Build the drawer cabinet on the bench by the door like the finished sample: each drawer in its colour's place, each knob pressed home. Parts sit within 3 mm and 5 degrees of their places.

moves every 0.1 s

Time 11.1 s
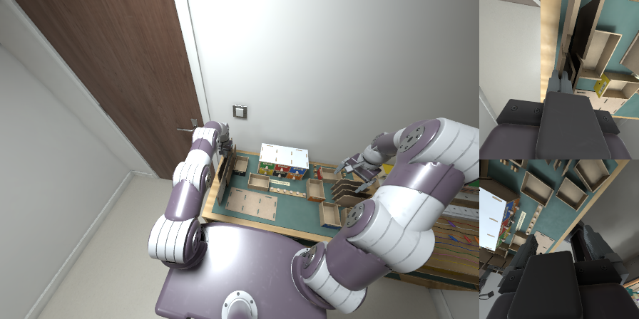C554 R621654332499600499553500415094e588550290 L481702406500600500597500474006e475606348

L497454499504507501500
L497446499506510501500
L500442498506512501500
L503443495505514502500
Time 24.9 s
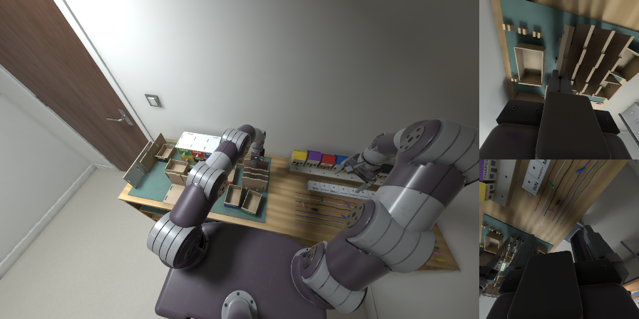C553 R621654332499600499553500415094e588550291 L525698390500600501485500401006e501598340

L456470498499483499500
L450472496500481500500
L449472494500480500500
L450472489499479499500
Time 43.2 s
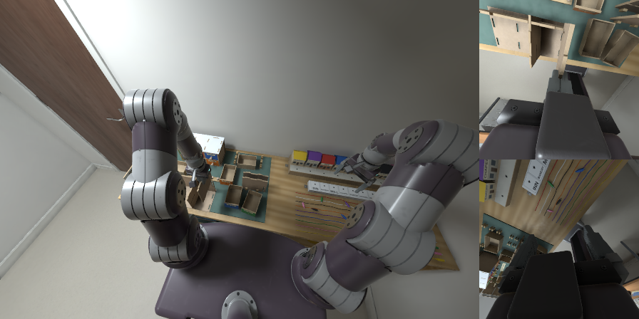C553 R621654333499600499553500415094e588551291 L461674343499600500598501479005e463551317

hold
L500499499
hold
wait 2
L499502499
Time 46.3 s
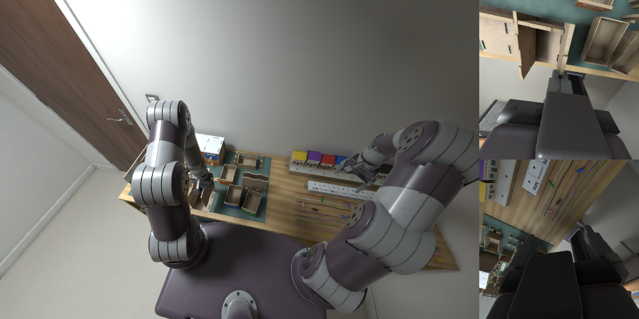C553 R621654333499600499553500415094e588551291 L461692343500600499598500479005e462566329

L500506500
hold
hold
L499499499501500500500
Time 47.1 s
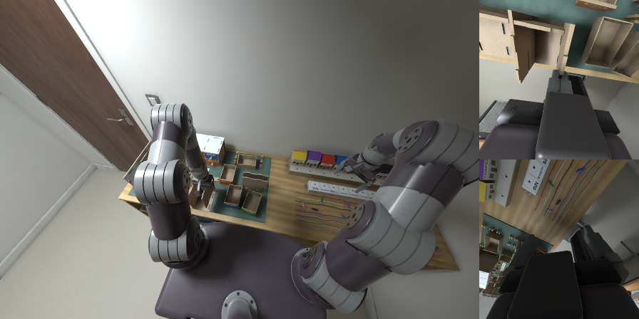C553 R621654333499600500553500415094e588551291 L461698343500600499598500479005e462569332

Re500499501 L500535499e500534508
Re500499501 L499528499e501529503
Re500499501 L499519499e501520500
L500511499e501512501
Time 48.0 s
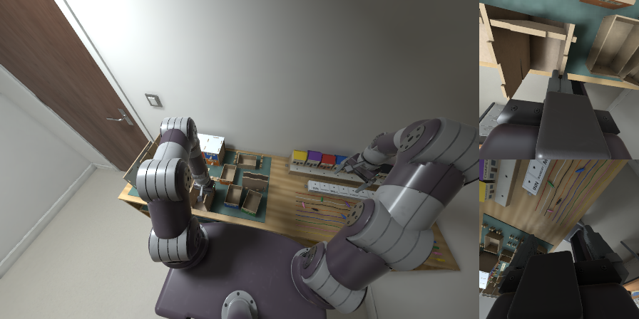C553 R621653333499600499553500415094e589550291 L461709343500600499598500479005e462582334

hold
hold
hold
hold
hold
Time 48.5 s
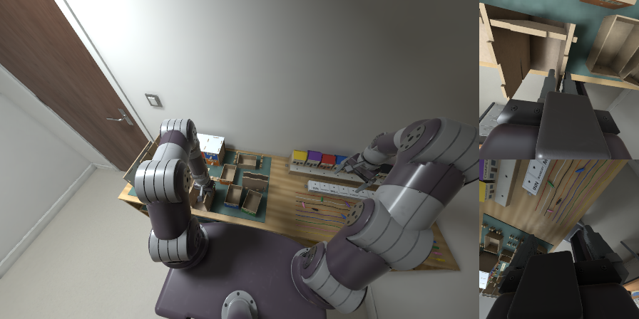C553 R621653333499600499553500415094e589550291 L461709343500600499598500479018e462583333

L500488499
L501476500500501500500
Re500501501 L506471503500505500500e507474494
L514474507499512500500
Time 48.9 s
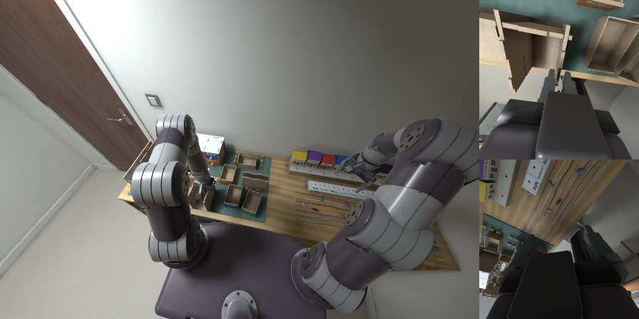C553 R621653333499600499553500415094e589550291 L462701343500600499597500477018e463575330

L528482514498522500500
L541490520498531500500
L548496522498534499500
L550498522498535499500
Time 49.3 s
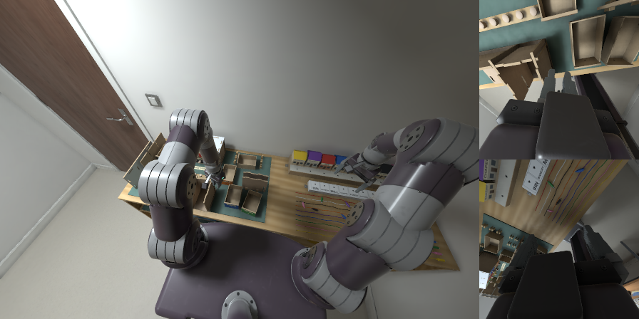C553 R621653333499600499553500415094e589550291 L477696351499600497581499441018e475573331

L550499521499534499500
L549499520499533498500
L549499520500533498500
L550499520500533498500
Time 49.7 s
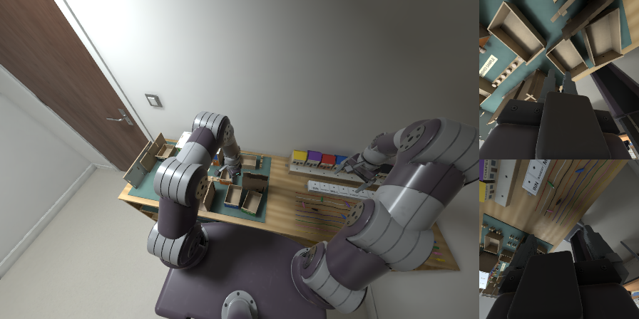C553 R621653333499600500553500415094e588550291 L498696361498600496543497410018e488577332

L550499519501533498500
L551498518501533497500
L550497517502532497500
L547497516503530498500
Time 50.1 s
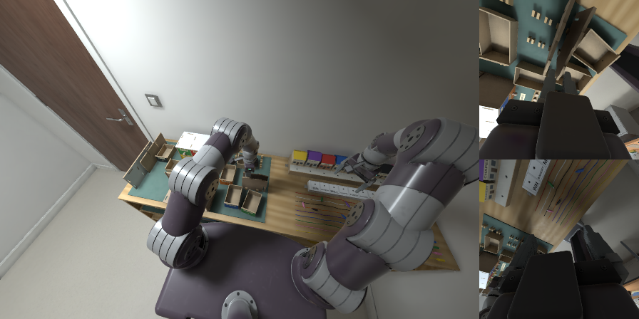C553 R621654333499600499553500415094e588550291 L519695369499600497497497400018e499583332

L530499510502519498500
hold
hold
hold
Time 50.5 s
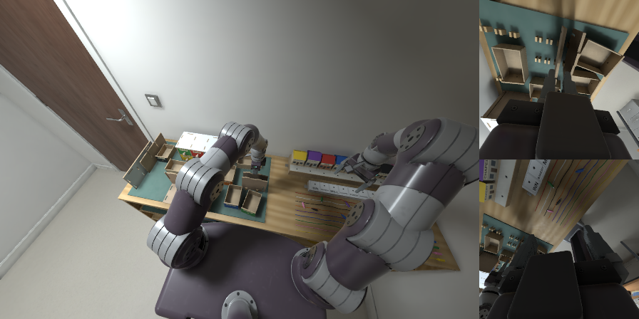C553 R621654333499600499553500415094e588550291 L526695372500600499480499402018e502586332

hold
hold
L497510501501501501500
L495520503
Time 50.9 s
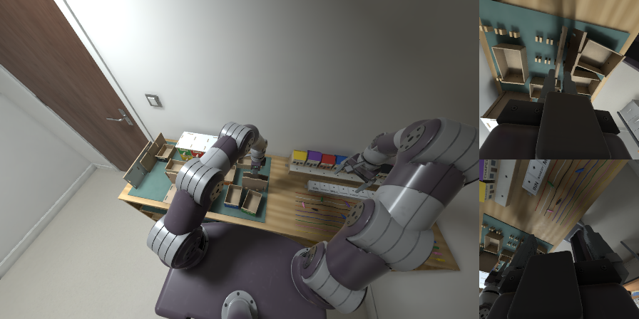C553 R621654333499600500553500415094e588550291 L526697372499600500480499402018e503587332

L496523502
L497520501
L498519500
L499517499
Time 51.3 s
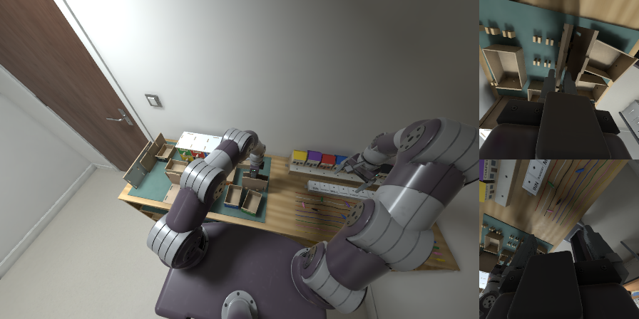C553 R621654333499600499553500415094e588550291 L525706373499600500480499402018e503595334

L499511499
hold
hold
L499499499500500500482
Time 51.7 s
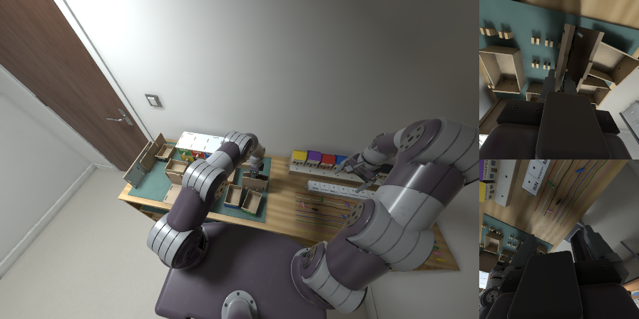C553 R621654333499600500553500415094e588550291 L525710373499600500480500402018e504598334

hold
hold
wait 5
L498499499
hold
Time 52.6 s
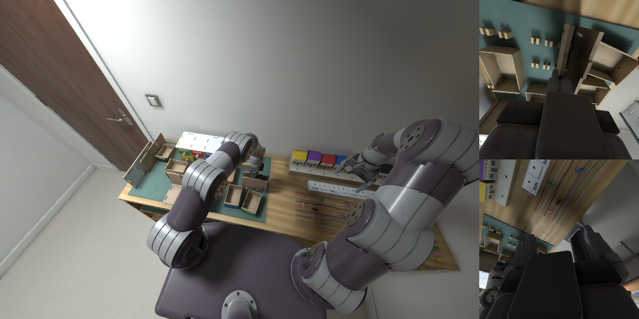C553 R621654333499600499553500415094e588550291 L525710373499600500480499402006e504598335

hold
hold
L499485499
L497471499
L491464500500497500500
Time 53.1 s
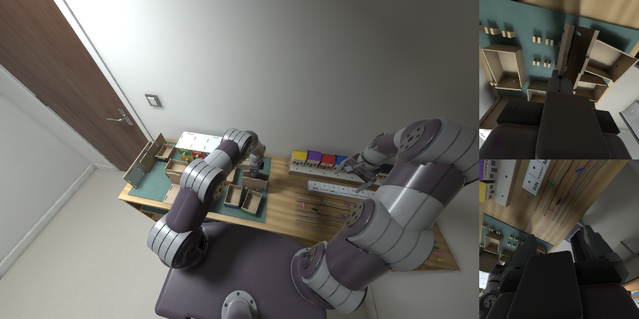C553 R621654333499600499553500415094e588550291 L525704372499600500480500402006e503593333

L481465501499493501500
L468466502498489502500
L457467503497485503500
L452467502497483503500
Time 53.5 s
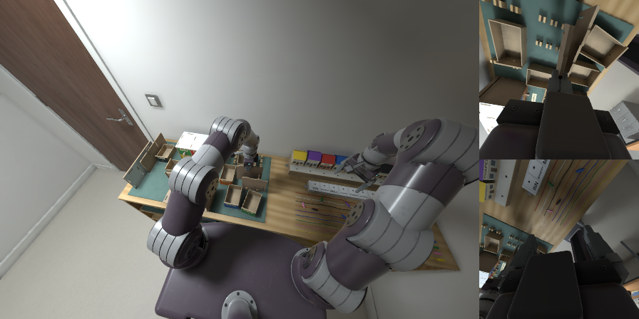C553 R621654333499600499553500415094e588550291 L513690374497600498494498400006e495580333

L451467500497483503500
L451468496496482504500
L451469493496482504500
L450470491497481503500
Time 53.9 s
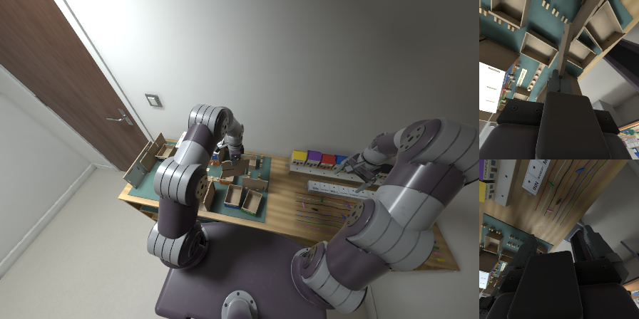C553 R621653333499600499553500415094e588550291 L494677373494600492520493402006e484569331

L449473489497480502500
L447480487498479502500
L446487486499479501500
L445492486500478501500
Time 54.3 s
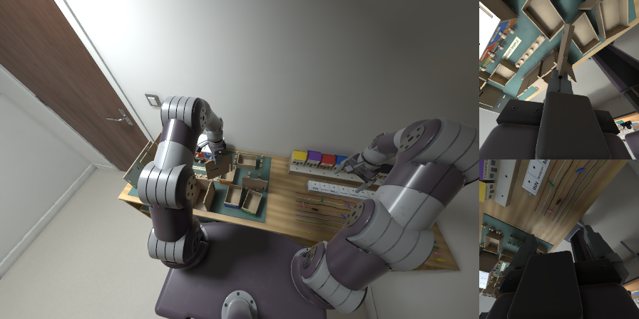C553 R621653333499600499553500415094e588550291 L473668368496599488548492412006e471561327

L444495486501477500500
L444497485502477500500
L445498485503477501500
L445499486503477501500
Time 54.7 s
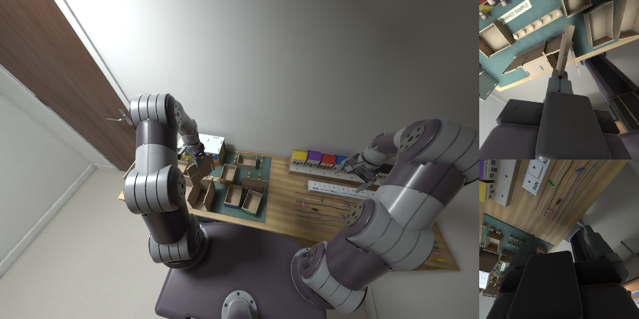C553 R621653333499600499553500415094e589550291 L450667362499600491574494433006e458557322

L444500486504477501500
L444500486504477501500
L444501486504477502500
L445505487504477503500
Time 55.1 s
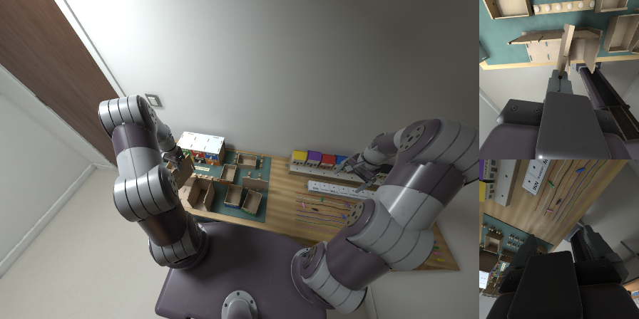C553 R621653333499600499553500415094e589550291 L428668357501600496592498460006e445557318

L448508487503479503500
L467506491502486502500
L487502496
hold
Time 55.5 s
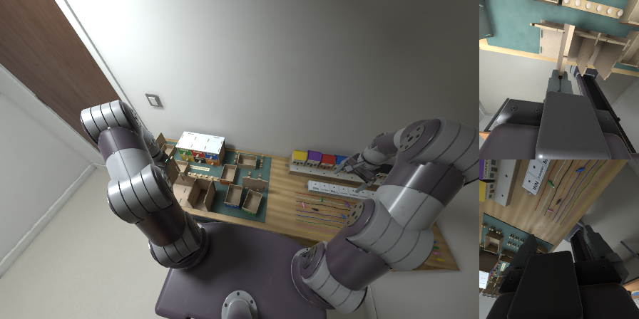C553 R621653333499600499553500415094e589550291 L414670354499600500598501479006e438559316

hold
hold
hold
L500499498
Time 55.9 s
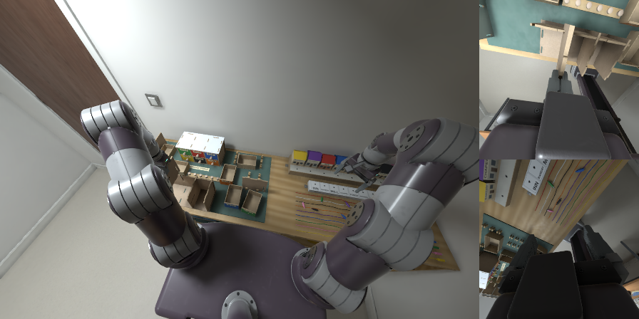C553 R621653333499600499553500415094e589550291 L414670354499600499598501479006e438559316

L501499498
hold
L501499499
hold
hold
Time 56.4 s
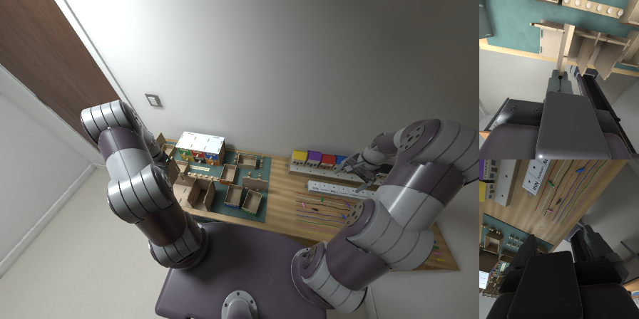C553 R621653333499600499553500415094e589550291 L414670353499600499598501479006e438559316

L503506497500500499500
L505512495499500499500
L504509495
hold
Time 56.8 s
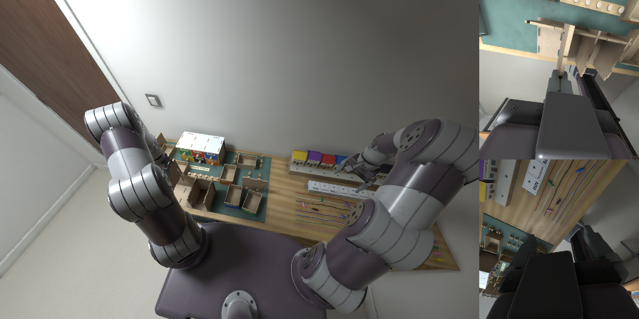C553 R621653333499600499553500415094e589550291 L415674352500600498598500479006e438561317

hold
hold
L501501499
L501504499
L500505499
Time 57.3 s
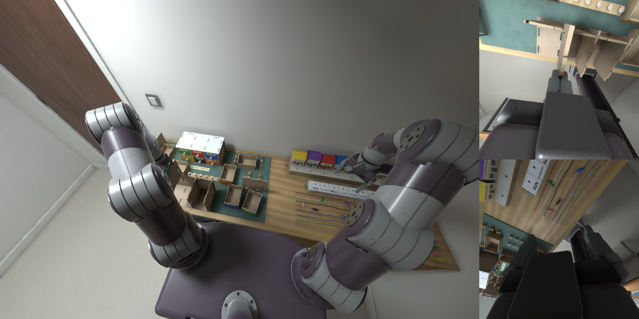C553 R621653333499600499553500415094e589550291 L416675352500600498598500479006e437561318

L500504500
L500502499
hold
hold
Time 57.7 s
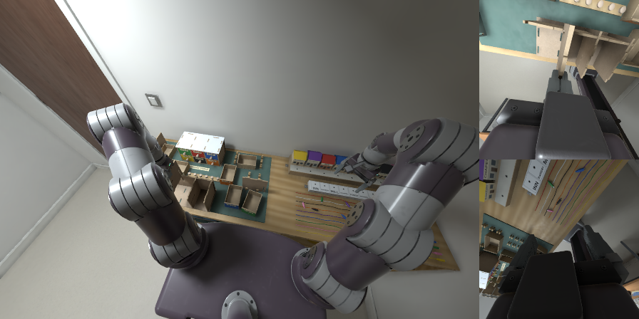C553 R621653333499600499553500415094e589550291 L416676352500600498598500479006e437562318

hold
L500513499
L500526499
L500532499
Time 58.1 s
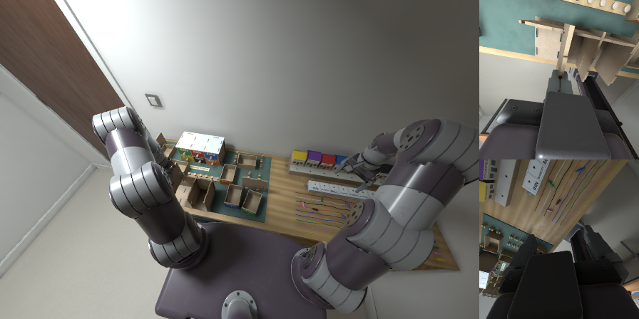C553 R621653333499600500553500415094e589550291 L416683352500600498598500479006e435566321

L500530499
L500519499
hold
hold
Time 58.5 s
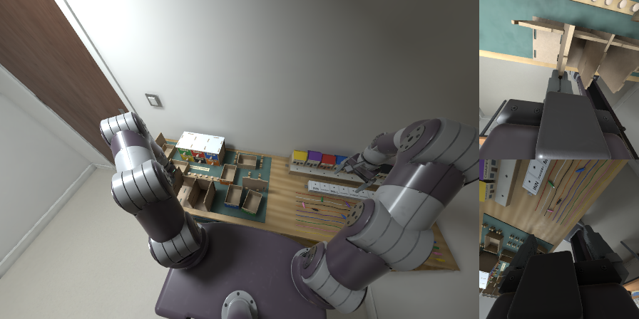C553 R621653333499600499553500415094e589550291 L416690352500600498598500479006e434572324

hold
hold
hold
L500502499
L500504499
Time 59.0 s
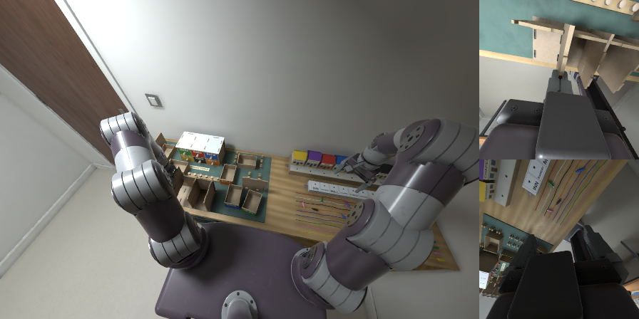C553 R621653333499600499553500415094e589550291 L416691352500600498598500479006e434572324

L500505499
L500505499
hold
hold
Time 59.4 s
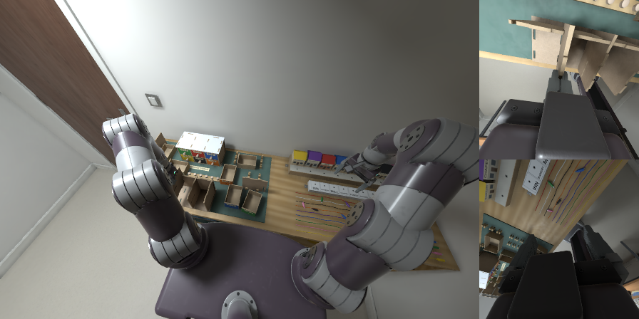C553 R621653333499600499553500415094e589550291 L416693352500600498598500479006e433574325

L500499499
hold
L500502499
L501515499
L501529499
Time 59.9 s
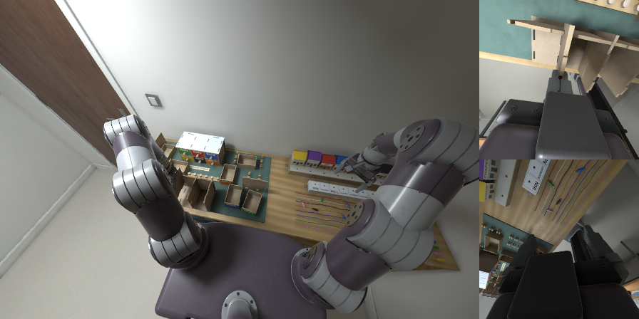C553 R621653333499600500553500415094e589550291 L416696353500600498598500479006e432576326

L500533499
L500529499
L500520499
L501511498
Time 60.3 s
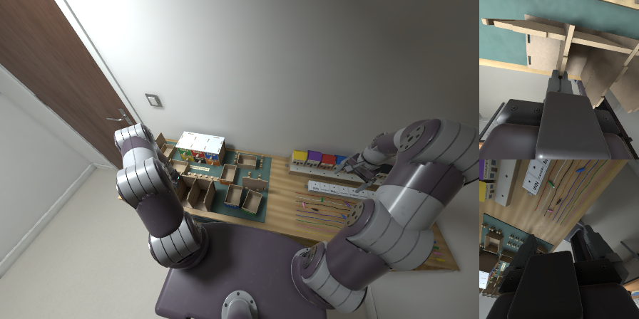C553 R621653333499600499553500415094e589550291 L416708352500600498598500479006e431587329

L501504498
hold
hold
hold
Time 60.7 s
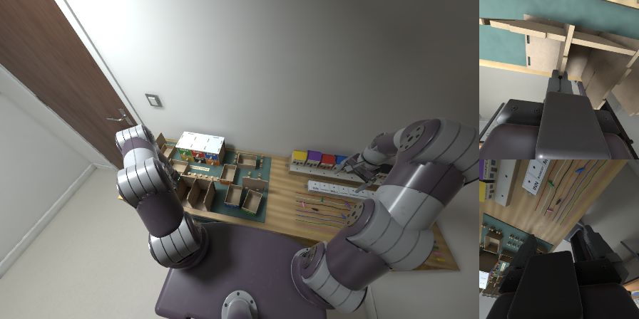C553 R621653333499600499553500415094e589550291 L416709352500600499598500479006e430588330

L501501499500500499513
hold
L500500499500500500500
hold
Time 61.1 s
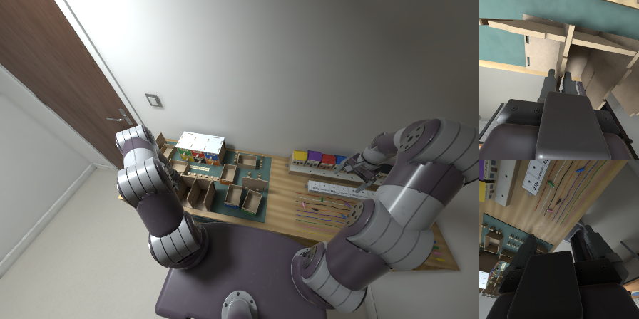C553 R621653333499600499553500415094e589550291 L416710352500600498598500479019e430588330

hold
hold
R481509507498504501460 L501489499
R461519515496509502460 L500479499
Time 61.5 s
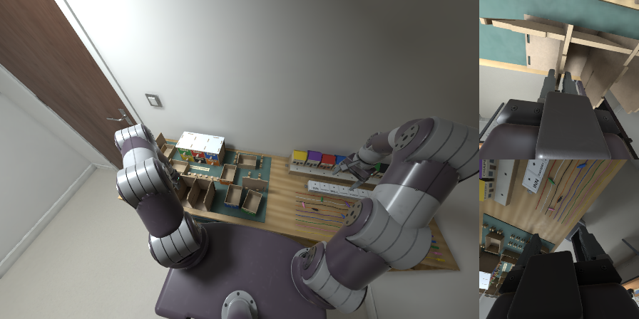C553 R616656335498600497549499413061e588551293 L416707353500600499598500480019e430586330

R451523519496511501460 L499475500
R450523518496511501464 L498475502
R450522517496511501500 L495470509
R451522516497511500500 L492468514
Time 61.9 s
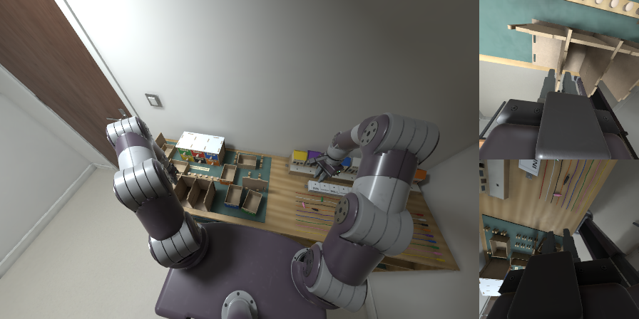C553 R595666343497600491534493406018e580556303 L414695355500600499598500480019e432578327

R451523516498511499500 L493478511
R450522516499511499500
R449522516499511499500
R449522516500512498500 L500499499
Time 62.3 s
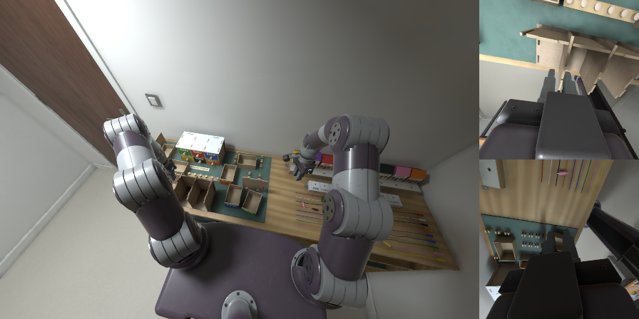C553 R575675350498599489519489402018e570563312 L413692357500600498598500480019e433575326

R449522515501512498500
R449521514502511499500
R450521513503511499500
R449521513504512499500
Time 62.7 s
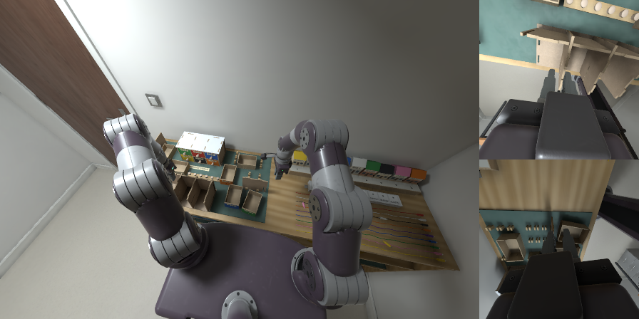C553 R553685357500600491502491400018e557571318 L413692357500600498598500480019e433575326

R449520513504512499500
R448520513505512499500
R448520512506512500500 L501499499
R451519511506511501500
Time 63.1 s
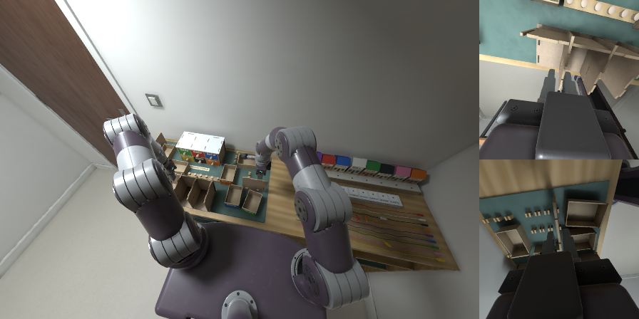C553 R532693362501600497484498401018e543580321 L413692357500600498598500480019e433575326

R469511507504507501500
R489503502
hold
hold
